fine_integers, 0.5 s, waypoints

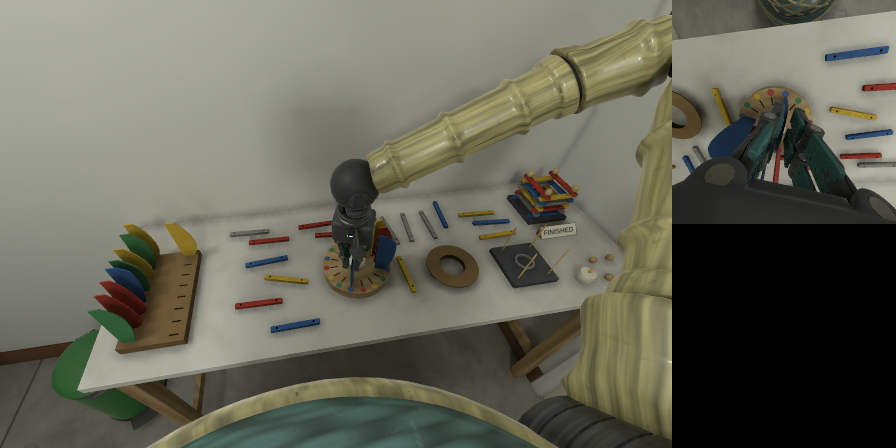R 533 -170 163, 8 -4 -100, 47 88 0, 12. Base. Camera 127 -21 728, 66 -18 -73, -26 -97 0
53331,-17013,16258,7397,29631,-358,1201,0,0,0

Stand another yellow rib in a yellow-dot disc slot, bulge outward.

53308,-17063,17009,7400,29640,-376,1200,-1,1,0
